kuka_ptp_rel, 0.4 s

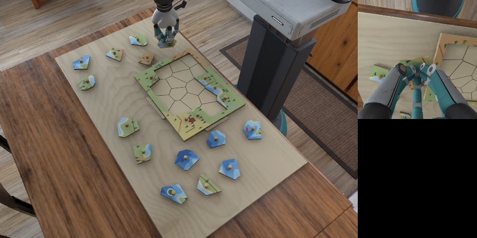R joints 25 30 125 -1 25 -67, 439 -177 86, 0 -1 -100, 73 69 -1, 8, tips 0 -11 146, 10 -4 147, 7 10 146, -7 10 146, -11 -4 146. Torso joints 844. Base. Camera 893 624 907, -28 -45 -85, -83 55 -1

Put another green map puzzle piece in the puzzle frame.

PTP_REL {A1 -11.41, A2 -0.38, A3 -1.27, A4 0.42, A5 1.54, A6 43.98}
GRIP(0.0)
